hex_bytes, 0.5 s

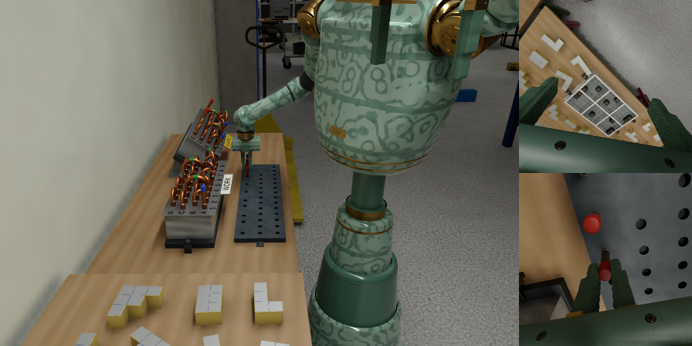R -64 669 1470, 0 100 0, 100 0 -1, 14. L 194 90 507, 0 100 0, 54 0 -84, 110. Base. Camera 727, -1 43 90, 100 2 0

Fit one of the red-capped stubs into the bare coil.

7597DD4F5800800800FFF800800800800800800000800800800
